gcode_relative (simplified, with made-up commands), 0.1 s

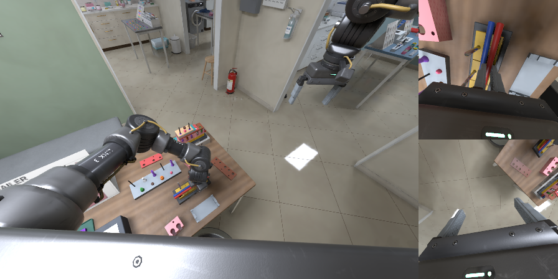R 560 -337 1315, 0 0 -100, 0 100 0, 110. L 410 83 870, 16 12 -98, -78 -60 -20, 11. Base. Camera 126 3 1620, 62 3 -78, 4 -100 0

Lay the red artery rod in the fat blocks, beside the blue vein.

T2 G91 G1 X0.4 Y-0.1 Z-1.6 A0.0 B0.0 C0.0 S0.0
